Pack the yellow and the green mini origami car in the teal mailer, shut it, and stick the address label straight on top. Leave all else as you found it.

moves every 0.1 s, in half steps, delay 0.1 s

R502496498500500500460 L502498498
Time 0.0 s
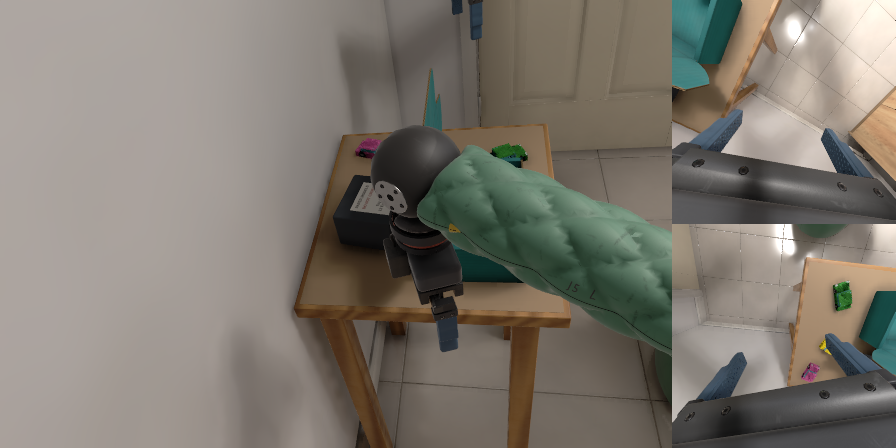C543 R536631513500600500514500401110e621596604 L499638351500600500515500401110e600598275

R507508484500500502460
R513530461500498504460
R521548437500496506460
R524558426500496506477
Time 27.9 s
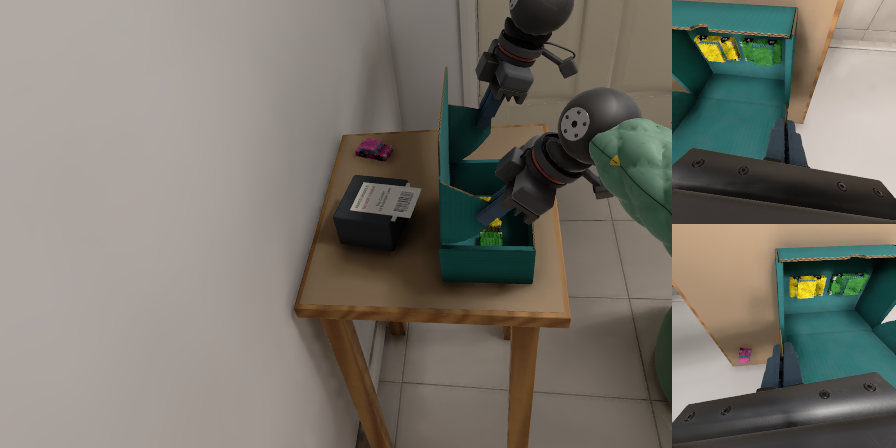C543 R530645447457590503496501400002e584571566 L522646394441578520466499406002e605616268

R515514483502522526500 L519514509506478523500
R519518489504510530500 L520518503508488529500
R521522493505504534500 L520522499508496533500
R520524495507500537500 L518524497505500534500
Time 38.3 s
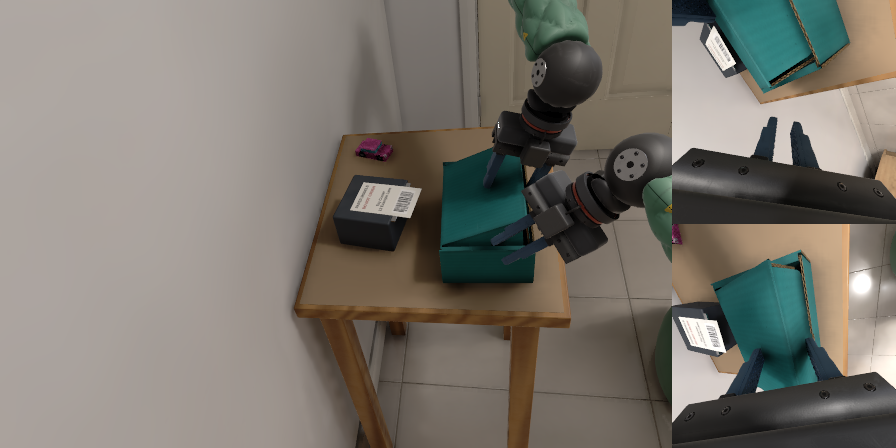C543 R536658419474596505595527485058e567572538 L525652382428568515540557428020e614640262

R506498500493500459500 L488488503527478484500
R506498500493500459500 L488486503527480484500
R508504501493500459500e484544501 L488486503527480484500
R506508500493500461500e484542499 L488486503527480486500
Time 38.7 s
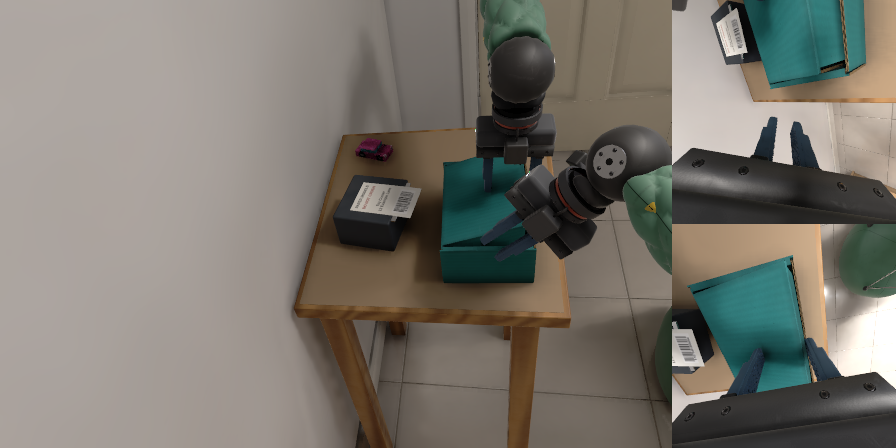C543 R537658419499600501599502484058e565577540 L522651382434573518555563446020e612641263

R506512502494500467500 L488486503527480486500
R506516502496500476500 L488486503525482486500
R504520500499502486500 L490490503519486487500
R504518500 L494490502515490491500
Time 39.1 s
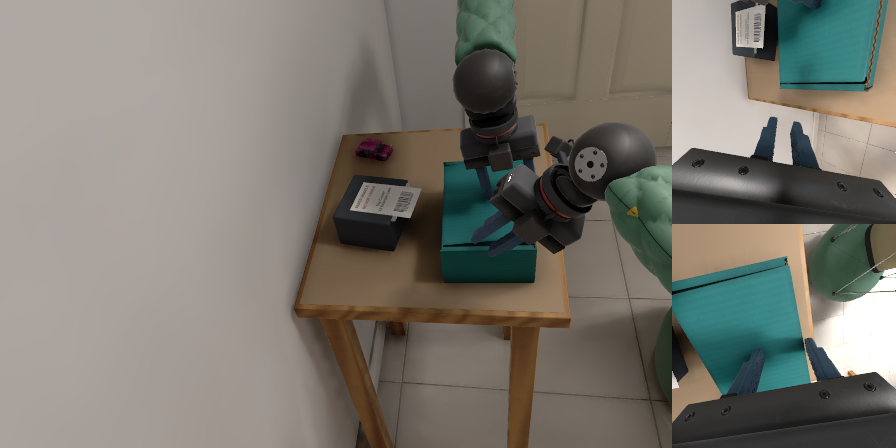C543 R538661419519598497597481484057e563584540 L519648383439576523568565466020e611643265

R504510502500500498500
R502502502 L502496500502498500500
hold
hold
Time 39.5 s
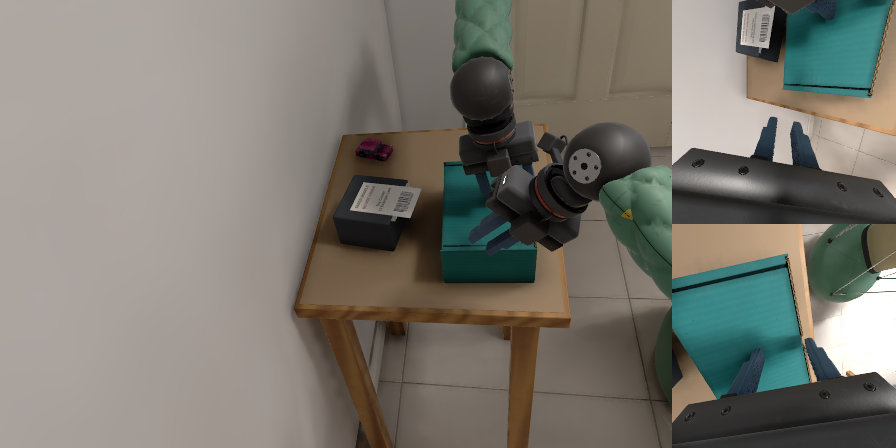C543 R538663419520598497597480484057e563586540 L519648383440576525571565472020e610644265

hold
hold
L500496504
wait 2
R502498500 L502498502500500500512
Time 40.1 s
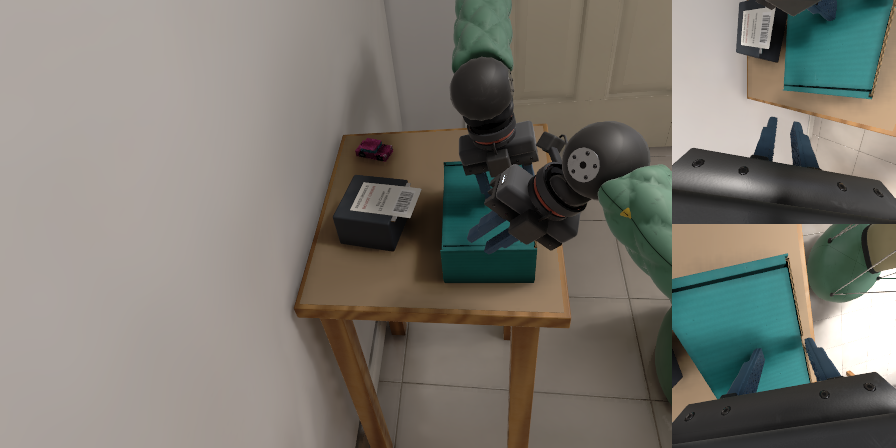C543 R538663419520598497597480484057e563586540 L519648383440576525571565472020e610644266

R502486500
R502476502496496500500
R499472514492490501500
R498476530488482505500 L502496506
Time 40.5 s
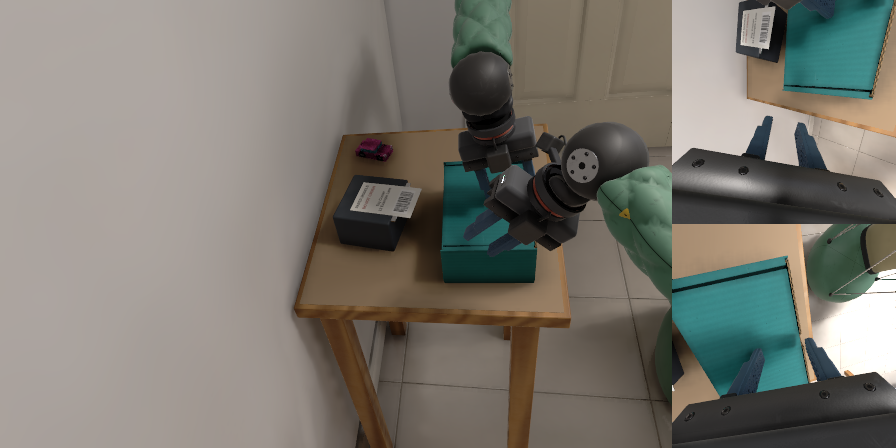C543 R538660420520598496597480486058e563586541 L518648383440576525571565472032e610644266

R492480556483476507500e527520564 L492502531
R488480575479472507500e538528581 L479508563500500502500
R486480587477472506500e546536590 L471514590e437514568
R485482589477470506500e548540588 L469516600500500502500e432514577
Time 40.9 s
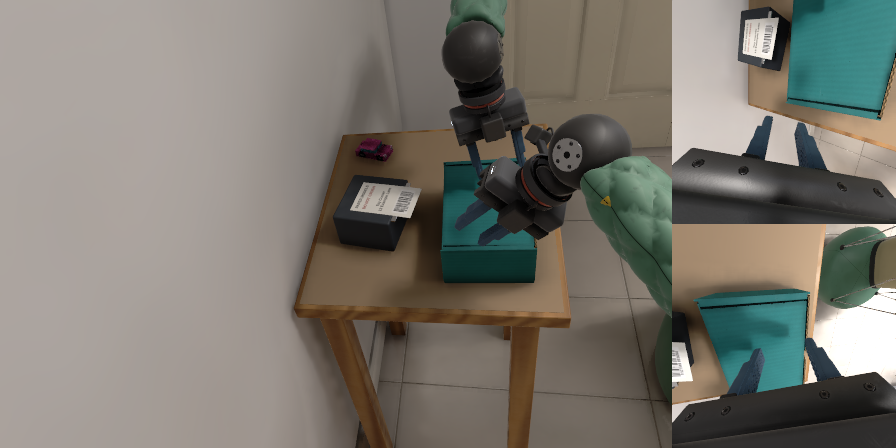C543 R536656432517598487598484506058e570589554 L515649392440576525571565472032e605645271

R485482591477470508500e554540586 L466516606e432516585
R488484587479470507500e553540576 L467516600502500502500e438518586
R487482587481470507500e553540570 L467518598502500504500e443518586
R488480585481472507500e553538564 L467522596e450520584
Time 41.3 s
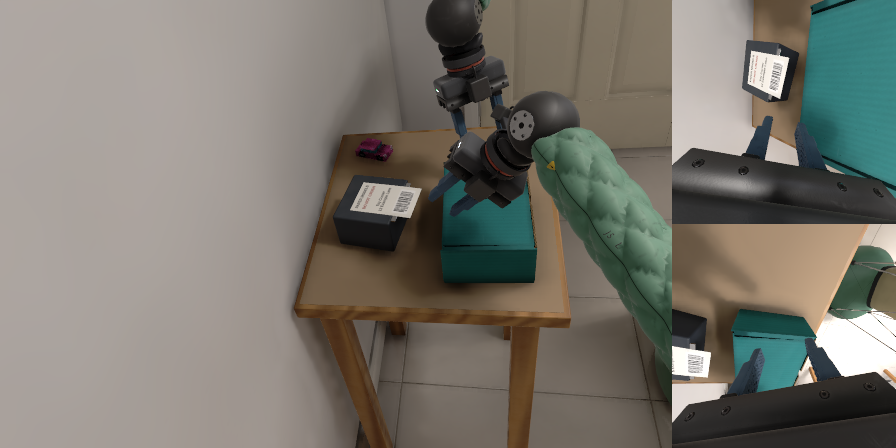C543 R532654451516595475595492530058e582596574 L508654413439575525570566472032e592647287

R491484570483478507500e543530547 L470522574e463520569
R494488548488484505500e528522530 L477522546502500502500e476518550
R498492524494490504500 L484516521
R500494506 L496504506
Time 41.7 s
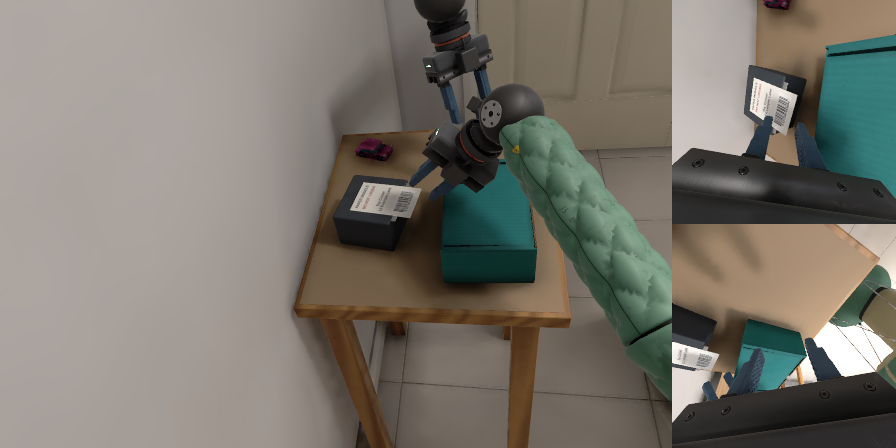C543 R530651465517593467590500544058e593602586 L501659428438574525569567473032e583650301

L500498500
hold
hold
hold
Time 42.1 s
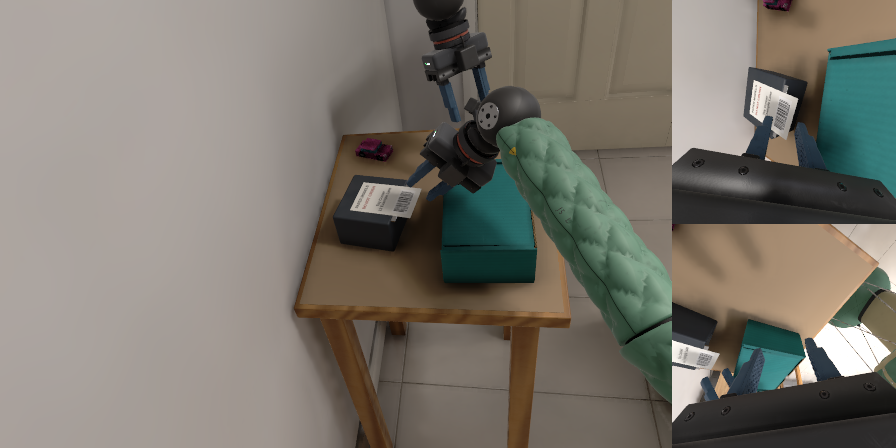C543 R530651465517593467589500545058e594602587 L501660429438574526569567473032e583650302

hold
hold
L504496496
L504496494
hold
